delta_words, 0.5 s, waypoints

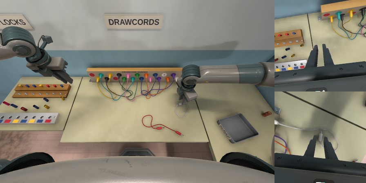R 286 616 343, 20 98 5, 26 0 -97, 26. L -367 458 375, 0 98 20, 100 0 0, 17. Base. Head 0 56. Camera 664, 0 83 56, 100 0 0

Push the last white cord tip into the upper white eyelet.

R right 1 down 32 near 1 cw 1 L right 0 B500500500
